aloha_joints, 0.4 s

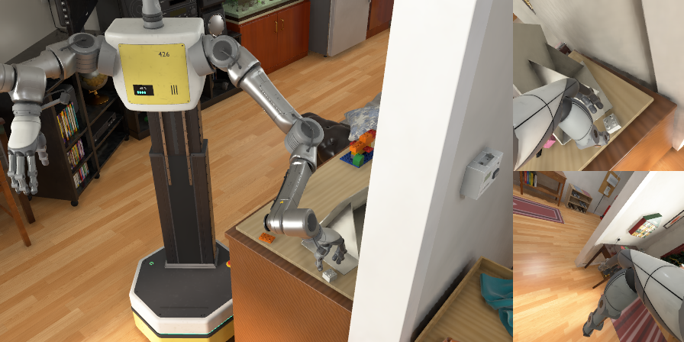R joints 71 59 -40 99 -117 91 -133, 660 -200 457, 0 0 -100, 100 0 0, 104, tips 9 -10 133, 25 112 135, 7 113 135, -11 113 131. L joints 35 49 -44 71 41 -108 146, 583 560 73, 0 0 -100, 60 -80 0, 47, tips 13 -19 134, 26 -82 135, 6 -83 135, -11 -43 71. Torso joints 902. Base. Camera 1704 379 1187, -82 -2 -57, -2 100 -2
[0.613, 0.850, -0.760, 1.233, 0.719, -1.883, 2.542, 0.45, 0.013, -0.019, 0.134, 0.026, -0.082, 0.135, 0.006, -0.083, 0.135, -0.011, -0.043, 0.071, 1.241, 1.026, -0.702, 1.728, -2.047, 1.580, -2.315, 1.00, 0.009, -0.010, 0.133, 0.025, 0.112, 0.135, 0.007, 0.113, 0.135, -0.011, 0.113, 0.131, 0.902, 0.000, 0.000, 0.000]

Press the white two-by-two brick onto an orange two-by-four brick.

[0.620, 0.818, -0.784, 1.148, 0.703, -1.827, 2.519, 0.45, 0.013, -0.020, 0.134, 0.026, -0.081, 0.135, 0.006, -0.083, 0.135, -0.011, -0.043, 0.071, 1.241, 1.026, -0.702, 1.728, -2.047, 1.580, -2.315, 1.00, 0.009, -0.010, 0.133, 0.025, 0.112, 0.135, 0.007, 0.113, 0.135, -0.011, 0.113, 0.131, 0.902, 0.000, 0.000, 0.000]
